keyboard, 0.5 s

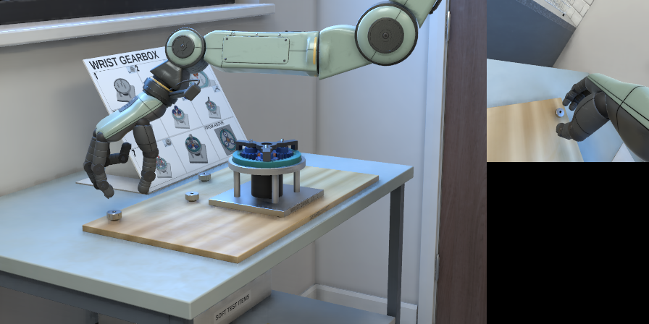R -214 378 1375, -1 100 -1, -97 -1 -23, 42, tips 20 24 149, 31 85 150, 8 85 150, -13 48 80. Camera 451, 0 24 97, 100 2 0

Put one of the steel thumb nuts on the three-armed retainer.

> a13 f6 s5 q1 x5 thumb 0 -1 0 middle 0 1 0
